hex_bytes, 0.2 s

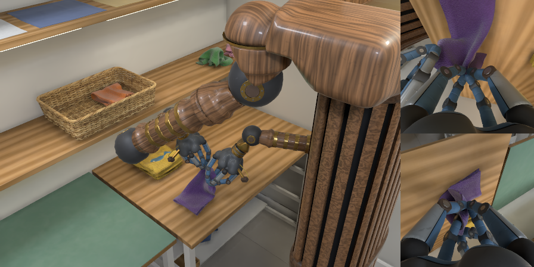R 18 1082 1266, -58 82 1, -80 -56 22, 3, tips 0 -13 178, 8 -2 180, 4 10 179, -12 0 181. L -16 1054 1354, 43 90 8, -90 43 4, 4, tips 0 11 178, 16 -2 181, -1 -12 179, -5 0 177. Base. Camera 1196, -2 55 83, 100 3 0

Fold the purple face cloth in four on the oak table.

8147F980387269485AFFF8008008008008008008008008008008008007F883A8398177D7819FF4800800800800800800800800800800800800800800800
